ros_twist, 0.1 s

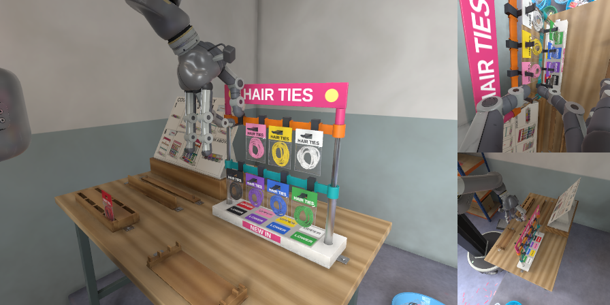R 545 -192 309, 45 -39 -80, -70 39 -59, 12, tips 0 -19 175, 30 123 158, 0 17 178, -30 124 157. Base. Camera -41 -343 375, 93 26 -25, 26 -96 -1

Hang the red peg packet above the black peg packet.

twist: {linear: {x: -0.043, y: 0.212, z: -0.071}, angular: {x: 0.22, y: 0.36, z: 0.05}}
gripper: {position: 0.012}
thumb: {thumb_x: 0.000, thumb_y: 0.000, thumb_z: 0.000}
index: {index_x: 0.000, index_y: 0.000, index_z: 0.000}
middle: {middle_x: 0.000, middle_y: 0.000, middle_z: 0.000}
ring: {ring_x: 0.000, ring_y: 0.000, ring_z: 0.000}
cmd_vel: {linear: {x: 0.000, y: 0.000}, angular: {z: 0.00}}
